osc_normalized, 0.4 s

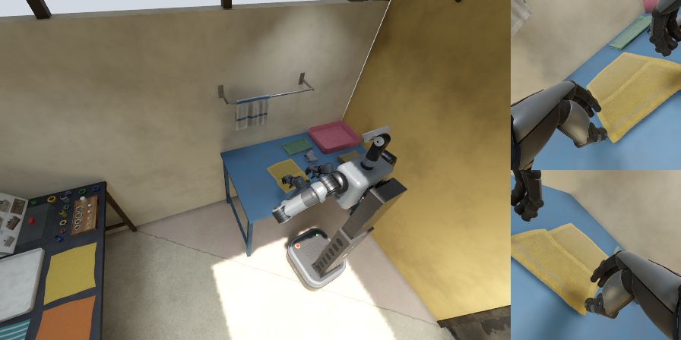R 418 -50 99, 7 0 -100, 99 11 7, 32, tips 16 23 123, 26 70 124, 6 71 124, -15 71 121. L 417 157 104, 8 -2 -100, -99 10 -8, 32, tips 17 -23 124, 26 -71 124, 6 -71 124, -15 -71 121. Base. Camera -345 946 1469, 56 -35 -75, -48 -87 5

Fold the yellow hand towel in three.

[0.001, 0.000, -0.017, 0.000, 0.000, 0.000, 0.33, 0.000, 0.000, 0.000, 0.000, 0.000, 0.000, 0.000, 0.000, 0.000, 0.000, 0.000, 0.000, 0.001, 0.000, -0.020, 0.000, 0.000, 0.000, 0.34, 0.000, 0.000, 0.000, 0.000, 0.000, 0.000, 0.000, 0.000, 0.000, 0.000, 0.000, 0.000, 0.000, 0.000, 0.000]
